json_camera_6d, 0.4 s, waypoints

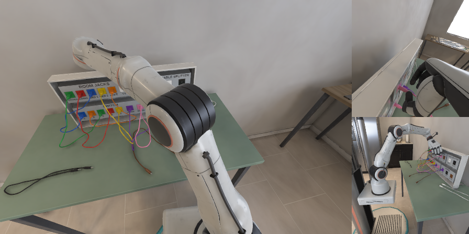R -185 -141 738, -10 42 90, 96 -19 20, 11, tips 24 44 155, 25 90 156, 9 61 104, -14 57 93, -30 56 84. Base. Camera 660, 0 -72 -70
{"arm": {"position": [-0.185, -0.141, 0.738], "rotation": [-0.251, -0.886, 0.389, 0.963, -0.187, 0.196], "gripper": 0.011, "thumb": [0.024, 0.044, 0.155], "index": [0.025, 0.090, 0.156], "middle": [0.009, 0.061, 0.104], "ring": [-0.014, 0.057, 0.093], "little": [-0.030, 0.056, 0.084]}, "base": [0.000, 0.000, 0.000]}

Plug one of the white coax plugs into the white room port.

{"arm": {"position": [-0.144, -0.112, 0.690], "rotation": [-0.383, -0.859, 0.339, 0.904, -0.273, 0.330], "gripper": 0.012, "thumb": [0.024, 0.043, 0.155], "index": [0.025, 0.091, 0.156], "middle": [0.008, 0.062, 0.105], "ring": [-0.014, 0.057, 0.093], "little": [-0.030, 0.056, 0.083]}, "base": [0.000, 0.000, 0.000]}
